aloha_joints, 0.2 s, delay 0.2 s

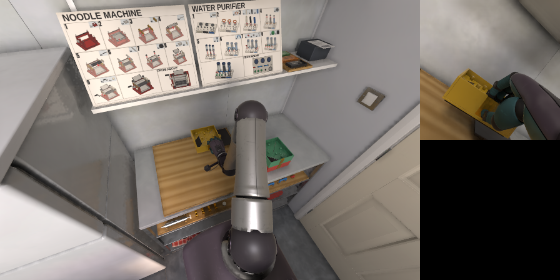R joints 25 67 6 109 -23 -73 -3, 615 -93 941, 67 2 -74, 74 2 67, 8, tips 16 35 124, 22 58 123, 4 57 123, -12 58 121, -28 93 108. Torso joints 813. Base. Camera 19 126 1697, 63 -23 -74, -34 -94 0
[0.429, 1.162, 0.102, 1.901, -0.405, -1.273, -0.055, 0.08, 0.016, 0.035, 0.124, 0.022, 0.058, 0.123, 0.004, 0.057, 0.123, -0.012, 0.058, 0.121, -0.028, 0.093, 0.108, 0.813, 0.000, 0.000, 0.000]

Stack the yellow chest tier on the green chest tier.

[0.585, 1.075, -0.017, 1.956, -0.647, -1.316, 0.079, 0.00, 0.019, 0.063, 0.112, 0.021, 0.045, 0.118, 0.005, 0.046, 0.117, -0.012, 0.054, 0.119, -0.027, 0.094, 0.108, 0.813, 0.000, 0.000, 0.000]
